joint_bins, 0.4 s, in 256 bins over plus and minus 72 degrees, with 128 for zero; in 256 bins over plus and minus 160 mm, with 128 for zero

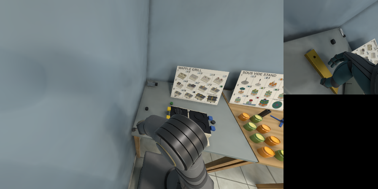R joints -71 21 -22 135 -74 29 114, 352 192 25, 0 -21 -98, 100 0 0, 44, tips 12 11 104, 20 67 105, 5 68 105. Torso joints 580. Base. Camera 18 177 694, 69 15 -71, 21 -98 0

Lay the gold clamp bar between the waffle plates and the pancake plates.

128 131 128 128 125 127 133 139 128 128 128 128 128 128 128 128 128 128 128 128 128
